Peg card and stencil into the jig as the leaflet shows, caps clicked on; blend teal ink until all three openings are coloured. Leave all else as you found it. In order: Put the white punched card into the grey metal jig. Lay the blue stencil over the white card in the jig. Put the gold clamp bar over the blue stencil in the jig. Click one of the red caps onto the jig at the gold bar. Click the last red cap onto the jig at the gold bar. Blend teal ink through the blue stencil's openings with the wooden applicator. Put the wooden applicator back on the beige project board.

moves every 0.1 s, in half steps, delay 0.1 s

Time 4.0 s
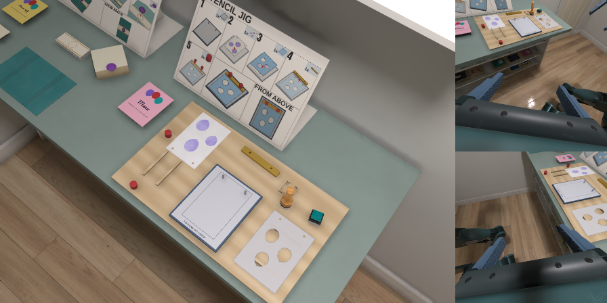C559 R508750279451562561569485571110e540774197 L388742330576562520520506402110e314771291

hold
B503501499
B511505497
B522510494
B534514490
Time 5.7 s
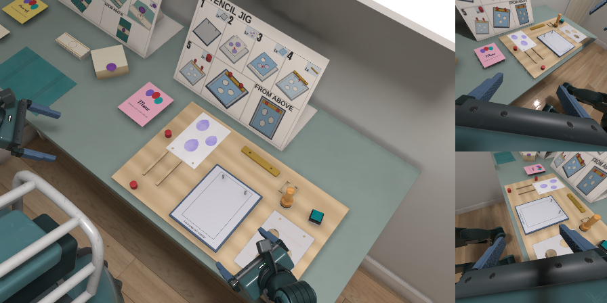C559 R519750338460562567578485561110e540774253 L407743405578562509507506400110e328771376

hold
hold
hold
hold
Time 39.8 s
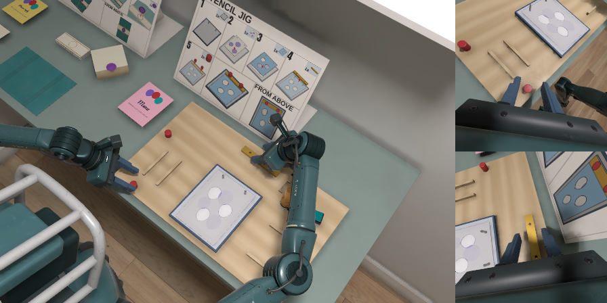C559 R535776413456581539566499575042e542743320 L451776391562578498495501400042e343743402

R500500500
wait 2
R498516498502500502500
R498530498
R500534498500500502500
R500526500
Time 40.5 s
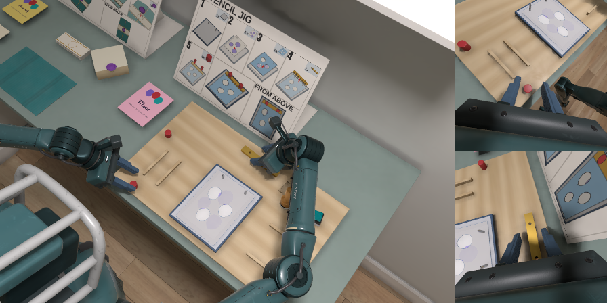C559 R535781413456580540566499575042e542746319 L451776391562578498495501400042e343743402

R498516500
hold
R500500500
R500500500500500500468
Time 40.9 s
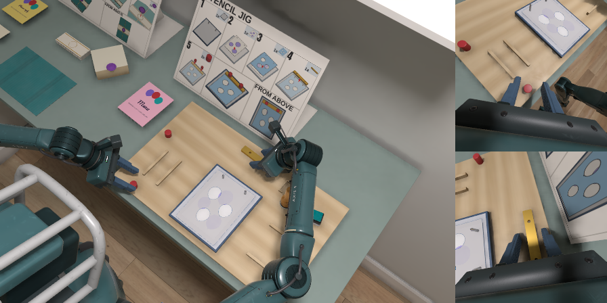C559 R534783413455580540566499575042e542747319 L451776391562578498495501400042e343743402

hold
hold
hold
hold
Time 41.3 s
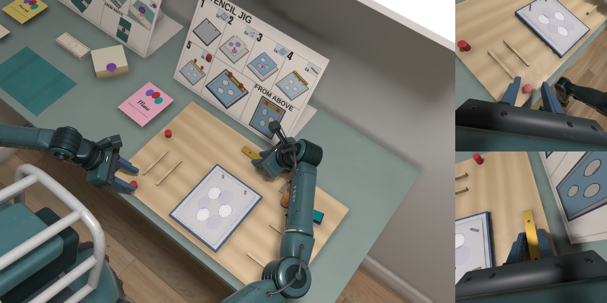C559 R534783413455580540566499575020e542747319 L451776391562578498495501400042e343743402

hold
hold
hold
R500484500
R497470496
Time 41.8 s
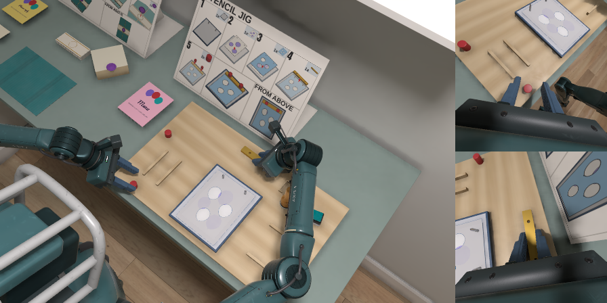C559 R534782413455580540566500575019e542746319 L451776391562578498495501400042e343743402

R483462480
R464464461500498500500
R451472445500496502500
R444480438500496502500
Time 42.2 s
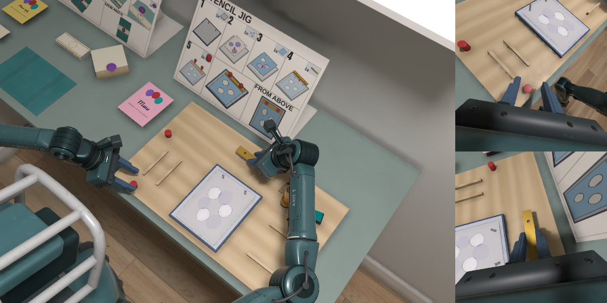C559 R528775406455580540565499576019e547746311 L451776391562578498495501400042e343743402

R440484436500496502500
R442484440498496500500
R461494459
R483504480
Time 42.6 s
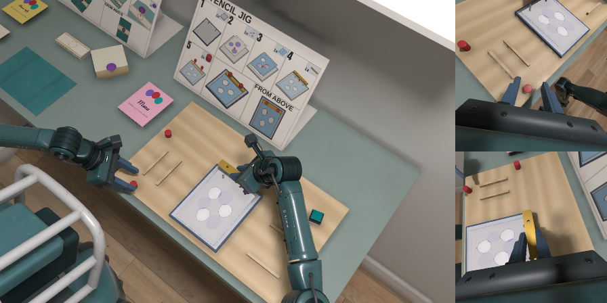C559 R517772394455580539564499577019e551746301 L450776391562578498495501400042e343743402

R493508493500498502500
R495506497
hold
R500502498
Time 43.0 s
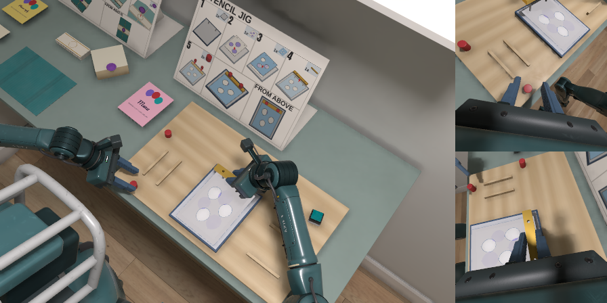C559 R516773393454580539563499577019e551747300 L450776391562578498495501400042e343743402

hold
hold
hold
R500506500
R500510500
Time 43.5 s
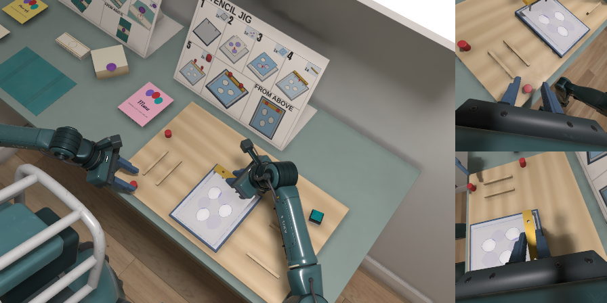C559 R516774393454580538563499577019e551748300 L451776391562578498495501400042e343743402

R502510500
R502508500
R500510500
R500512500
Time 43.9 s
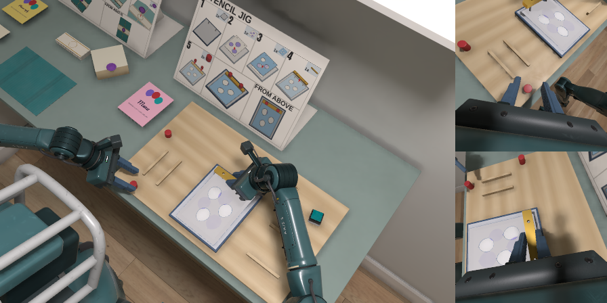C559 R516776393454580538563499577019e551748299 L451776391562578498495501400042e343743402

R500514500
R500516500498500498500
R500516500
R500514500500500500500
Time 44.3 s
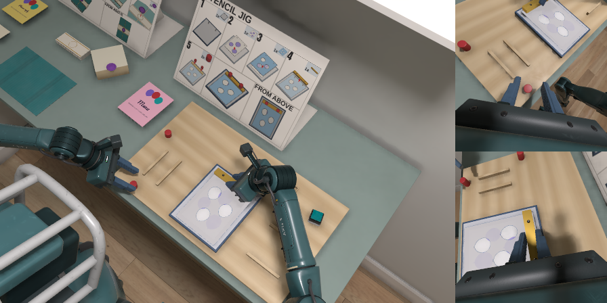C559 R516779393454581538563499577019e550750300 L451776391562578498495501400042e343743402

R500510500
hold
hold
R500502500500500500515
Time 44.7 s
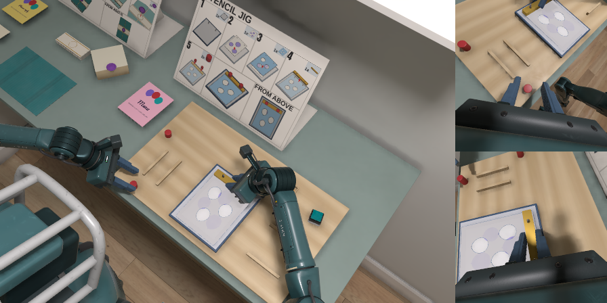C559 R516781393454580538563499577019e550750299 L451776391562578498495501400042e343743402

R500502500500500500513
hold
hold
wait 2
R500484500 L500516502
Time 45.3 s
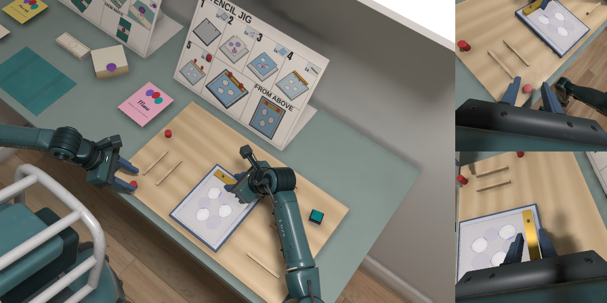C559 R516781393454580538563499577032e550750299 L451776391562578498495501400042e343743402

R502464498500502500520 L503532504498500500500
R509450495500508500500 L501536504
R521450489500514498500 L500528500500500500467
R532460483502524498500 L500516500
